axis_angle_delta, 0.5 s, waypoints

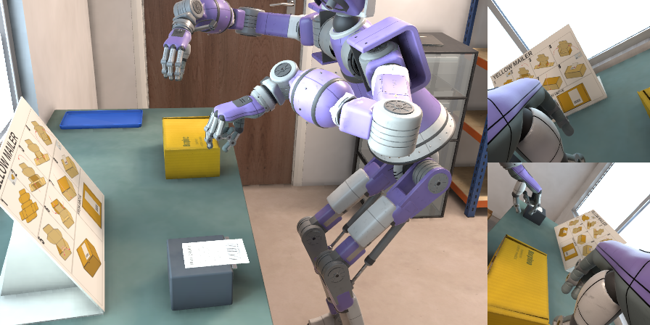R 551 -128 1015, 15 25 -96, 35 89 29, 30, tips 15 24 124, 21 69 126, 4 70 125, -12 70 121. L 497 246 959, 33 1 -94, -92 -21 -33, 15, tips 16 -24 124, 16 -64 124, 6 -43 73, -10 -40 65. Base. Camera 690 1401 1480, -20 -88 -44, -98 21 2

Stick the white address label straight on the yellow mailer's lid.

right position: 0.0 0.0 0.0; rotation: -0.95 -0.30 -0.13 0.1; thumb: 0.0 0.0 0.0
left position: -1.1 12.8 0.0; rotation: 0.30 -0.94 0.16 16.0; gripper: 1.7; thumb: 0.0 0.0 0.0; index: -0.1 -0.5 0.1; middle: 0.0 -0.1 0.1; ring: 0.0 0.0 0.0
base: 0.0 0.0 0.0
